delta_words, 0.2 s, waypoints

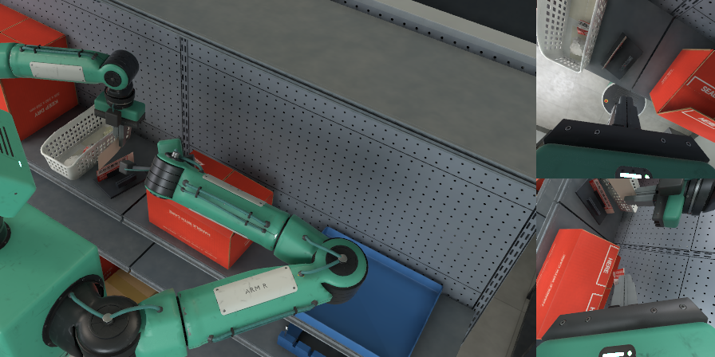R -129 912 959, 0 55 84, -19 -82 54, 0. L -288 979 1078, -8 100 -4, 96 7 -27, 0. Base. Camera 1182, 6 71 70, 100 -9 0

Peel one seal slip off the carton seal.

R right 30 up 10 near 19 tipnear 3 cw 10 tipleft 16 L right 43 up 17 near 34 tipaway 1 cw 9 tipright 2 open 1 B500500500
